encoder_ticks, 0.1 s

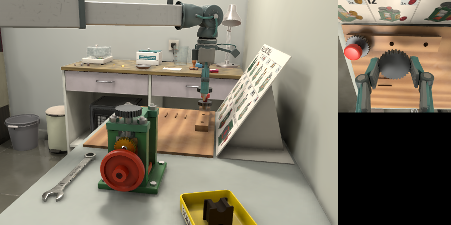R joints -29 90 260 260 0 -91 26, 909 473 123, 0 0 -100, 5 -100 0, 48. Torso joints 653. Base. Camera 931 -569 336, -13 95 -28, 99 14 3
1720,3078,260,260,2049,1018,2344,48,653,0,0,2048

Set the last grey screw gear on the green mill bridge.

1744,3095,242,242,2049,1001,2076,39,653,0,0,2048
